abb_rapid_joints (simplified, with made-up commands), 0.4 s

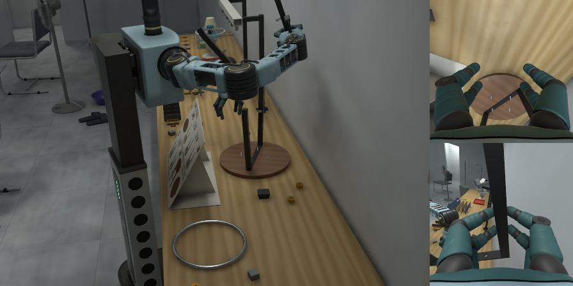R joints 109 75 -104 109 0 33 172, 523 -147 551, 39 92 -2, 89 -38 26, 12, tips 18 -15 127, 19 14 130, -19 16 130, -19 -12 127. L joints 29 36 -49 113 -134 103 59, 394 147 145, 0 0 -100, 100 9 0, 70, tips 18 43 131, 19 -43 131, -19 -43 131, -19 43 131. Torso joints 807. Base. Camera -382 -1700 1025, 32 83 -46, 92 -38 -5
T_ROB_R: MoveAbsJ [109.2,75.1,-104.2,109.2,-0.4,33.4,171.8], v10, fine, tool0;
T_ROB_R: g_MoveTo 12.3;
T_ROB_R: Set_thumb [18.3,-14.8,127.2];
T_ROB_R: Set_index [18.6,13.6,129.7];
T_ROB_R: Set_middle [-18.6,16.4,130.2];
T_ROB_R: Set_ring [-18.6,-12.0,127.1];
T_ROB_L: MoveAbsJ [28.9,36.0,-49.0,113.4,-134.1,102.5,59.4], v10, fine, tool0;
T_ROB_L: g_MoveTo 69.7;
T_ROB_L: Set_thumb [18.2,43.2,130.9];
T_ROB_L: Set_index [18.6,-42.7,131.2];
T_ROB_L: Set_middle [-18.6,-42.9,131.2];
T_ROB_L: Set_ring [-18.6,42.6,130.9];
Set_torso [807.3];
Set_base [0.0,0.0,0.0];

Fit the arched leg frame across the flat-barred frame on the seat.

T_ROB_R: MoveAbsJ [96.8,80.1,-105.7,120.7,14.5,16.8,169.1], v200, fine, tool0;
T_ROB_R: g_MoveTo 0.2;
T_ROB_R: Set_thumb [18.8,18.5,104.7];
T_ROB_R: Set_index [18.6,-33.5,83.6];
T_ROB_R: Set_middle [-18.6,-33.7,81.2];
T_ROB_R: Set_ring [-18.6,33.0,79.1];
T_ROB_L: g_MoveTo 70.1;
T_ROB_L: Set_thumb [18.2,43.4,130.9];
T_ROB_L: Set_index [18.6,-42.6,131.1];
T_ROB_L: Set_middle [-18.6,-43.2,131.2];
T_ROB_L: Set_ring [-18.6,42.6,130.8];
Set_base [-0.1,-0.1,0.0];
